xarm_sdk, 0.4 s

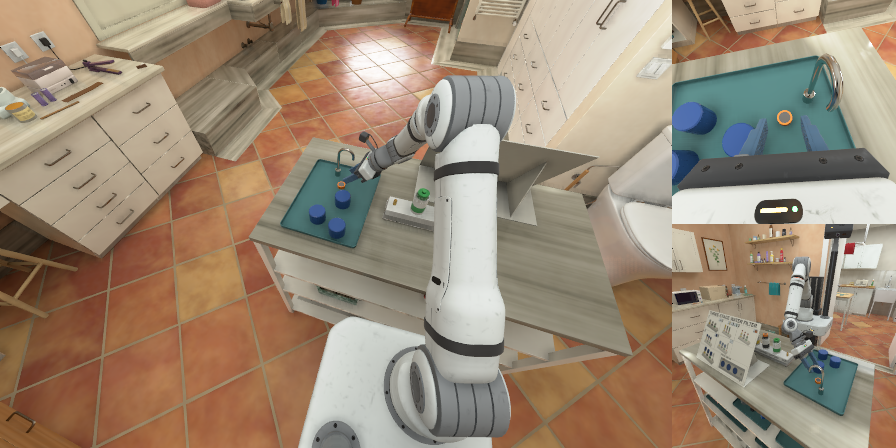R 647 294 927, 13 67 -73, 98 -19 0, 47. Camera -6 169 1551, 56 15 -81, 26 -96 0
arm.set_servo_cartesian([646.9, 294.3, 926.6, -179.7, -42.7, 78.9])
arm.set_gripper_position(364)

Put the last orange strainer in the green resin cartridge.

arm.set_servo_cartesian([652.4, 321.8, 888.4, -179.7, -42.7, 78.9])
